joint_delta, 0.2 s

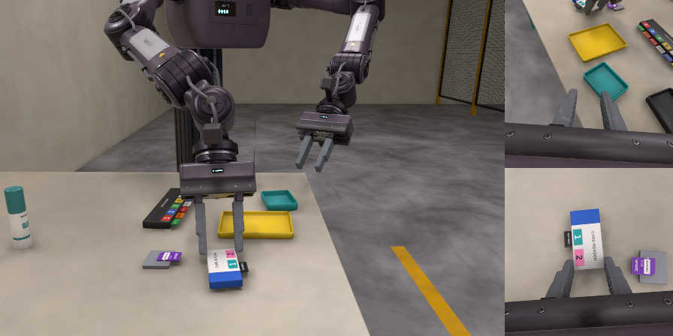R joints 54 28 -49 37 -36 -37 84, 722 -376 22, 45 -21 -87, -41 -91 0, 41. L joints 79 16 -120 73 -6 3 -95, 592 -97 74, 33 -69 -64, -90 -43 0, 32. Torso joints 785. Camera 1196 -629 294, -81 52 -28, 54 84 0

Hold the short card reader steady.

R493533518573454473523490 L500500500501500499500500
